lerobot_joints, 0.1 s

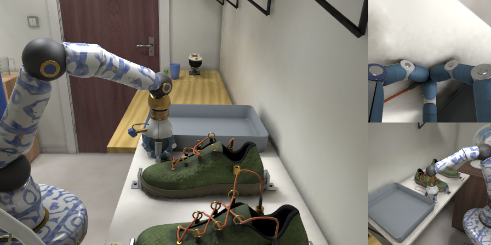R joints 8 23 51 102 -17 66 -53, 413 238 1075, -4 1 -100, -20 98 2, 4, tips 0 -10 132, 8 5 132, -9 6 132. Torso joints 572. Base. Camera 642 -643 1567, -15 92 -37, 99 17 1
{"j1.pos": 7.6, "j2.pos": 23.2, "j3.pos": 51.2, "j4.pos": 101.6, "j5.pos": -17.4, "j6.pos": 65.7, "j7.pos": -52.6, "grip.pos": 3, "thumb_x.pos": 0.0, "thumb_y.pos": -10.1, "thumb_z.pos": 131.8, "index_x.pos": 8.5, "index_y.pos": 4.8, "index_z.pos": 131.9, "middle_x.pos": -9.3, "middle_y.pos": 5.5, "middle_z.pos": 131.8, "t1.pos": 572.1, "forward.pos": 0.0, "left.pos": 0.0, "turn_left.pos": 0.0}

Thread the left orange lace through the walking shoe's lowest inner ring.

{"j1.pos": 7.6, "j2.pos": 23.2, "j3.pos": 51.2, "j4.pos": 101.6, "j5.pos": -17.4, "j6.pos": 65.7, "j7.pos": -52.5, "grip.pos": 0, "thumb_x.pos": 0.0, "thumb_y.pos": -8.1, "thumb_z.pos": 130.5, "index_x.pos": 5.4, "index_y.pos": 2.9, "index_z.pos": 129.9, "middle_x.pos": -6.3, "middle_y.pos": 2.6, "middle_z.pos": 129.7, "t1.pos": 572.0, "forward.pos": -0.1, "left.pos": 0.1, "turn_left.pos": 0.0}
